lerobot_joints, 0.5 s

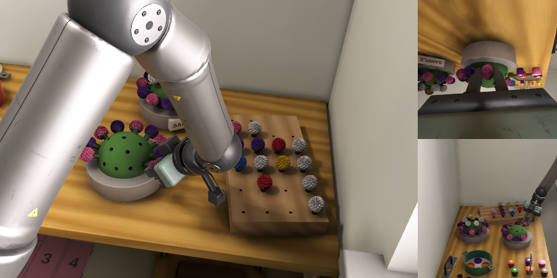R joints 44 33 9 122 65 49 26, 478 -125 89, 44 59 -67, -86 50 -12, 24. Torso joints 536. Camera -218 -307 736, 78 9 -62, 15 -99 4
{"j1.pos": 44.4, "j2.pos": 32.8, "j3.pos": 8.5, "j4.pos": 121.8, "j5.pos": 64.6, "j6.pos": 49.2, "j7.pos": 25.7, "grip.pos": 21, "t1.pos": 536.2}

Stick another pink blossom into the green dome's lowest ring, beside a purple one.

{"j1.pos": 43.1, "j2.pos": 33.9, "j3.pos": 9.7, "j4.pos": 121.7, "j5.pos": 66.6, "j6.pos": 47.6, "j7.pos": 25.2, "grip.pos": 17, "t1.pos": 536.0}
